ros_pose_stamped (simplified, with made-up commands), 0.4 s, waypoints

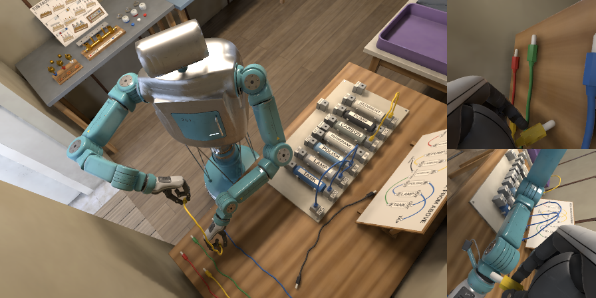R 465 0 310, 40 24 -88, -52 85 0, 4, tips 17 33 124, 17 58 125, 6 45 63. L 580 75 33, 52 24 -82, -46 89 -3, 18, tips 16 -24 125, 15 -70 125, 6 -43 74. Base. Camera 703 328 1147, -45 -21 -87, -8 98 -20
right_pose: {position: {x: 0.4647, y: -0.0002, z: 0.3102}, orientation: {x: -0.264, y: 0.934, z: 0.064, w: 0.233}}
right_gripper: {position: 0.0036}
right_thumb: {thumb_x: 0.0174, thumb_y: 0.0331, thumb_z: 0.1239}
right_index: {index_x: 0.0169, index_y: 0.0583, index_z: 0.1250}
right_middle: {middle_x: 0.0063, middle_y: 0.0453, middle_z: 0.0625}
left_pose: {position: {x: 0.5798, y: 0.0753, z: 0.0326}, orientation: {x: -0.232, y: 0.926, z: 0.058, w: 0.293}}
left_gripper: {position: 0.0176}
left_thumb: {thumb_x: 0.0156, thumb_y: -0.0240, thumb_z: 0.1246}
left_index: {index_x: 0.0151, index_y: -0.0698, index_z: 0.1252}
left_middle: {middle_x: 0.0062, middle_y: -0.0434, middle_z: 0.0741}
base: {forward: 0.0000, left: 0.0000, turn_left: 0.000}

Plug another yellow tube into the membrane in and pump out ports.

right_gripper: {position: 0.0000}
right_thumb: {thumb_x: 0.0187, thumb_y: 0.0491, thumb_z: 0.1189}
right_index: {index_x: 0.0182, index_y: 0.0441, index_z: 0.1195}
right_middle: {middle_x: 0.0063, middle_y: 0.0453, middle_z: 0.0624}
left_pose: {position: {x: 0.5779, y: 0.0754, z: 0.0326}, orientation: {x: -0.240, y: 0.925, z: 0.047, w: 0.291}}
left_gripper: {position: 0.0181}
left_thumb: {thumb_x: 0.0158, thumb_y: -0.0239, thumb_z: 0.1247}
left_index: {index_x: 0.0152, index_y: -0.0701, index_z: 0.1252}
left_middle: {middle_x: 0.0061, middle_y: -0.0436, middle_z: 0.0737}
base: {forward: -0.0001, left: 0.0001, turn_left: 0.000}
